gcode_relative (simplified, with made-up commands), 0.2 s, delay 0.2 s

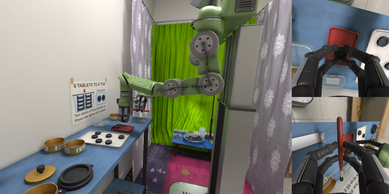R 460 -28 101, 0 71 -71, -1 71 71, 6, tips 18 -11 146, 18 12 146, -18 12 146, -18 -10 146. L 510 122 64, 1 0 -100, -17 99 0, 9, tips 19 13 145, 18 -12 145, -18 -11 145, -18 11 145. Base. Camera 155 894 338, 27 -95 -15, -96 -27 3

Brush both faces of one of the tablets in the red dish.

T1 G91 G1 X0.0 Y0.0 Z0.0 A0.0 B0.0 C0.0 S0.0
T2 G91 G1 X0.5 Y-0.4 Z-2.7 A0.3 B0.4 C0.5 S0.0
T2 M100 (middle) 0.0 0.9 0.1
